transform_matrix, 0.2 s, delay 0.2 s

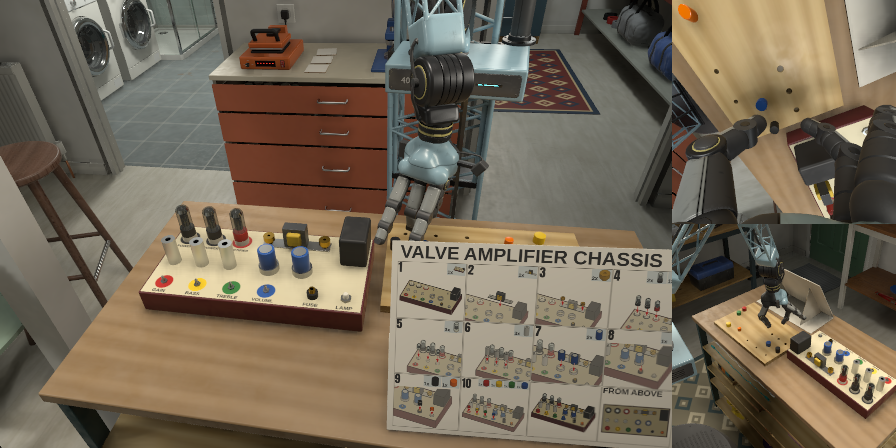R 606 58 142, 5 -2 -100, 96 -26 6, 46, tips 0 -36 176, 30 118 163, 0 34 178, -30 125 157. Base. Camera 1363 160 708, -74 -29 -61, -33 94 -5
matrix: 0.263 0.963 0.051 0.606 0.965 -0.262 -0.024 0.058 -0.010 0.056 -0.998 0.142; gripper: 0.046; thumb: 0.000 -0.036 0.176; index: 0.030 0.118 0.163; middle: 0.000 0.034 0.178; ring: -0.030 0.125 0.157
base: 0.000 0.000 0.000

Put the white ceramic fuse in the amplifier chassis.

matrix: 0.501 0.864 0.047 0.622 0.866 -0.500 -0.032 0.153 -0.005 0.056 -0.998 0.120; index: 0.030 0.125 0.157; middle: 0.000 0.033 0.178
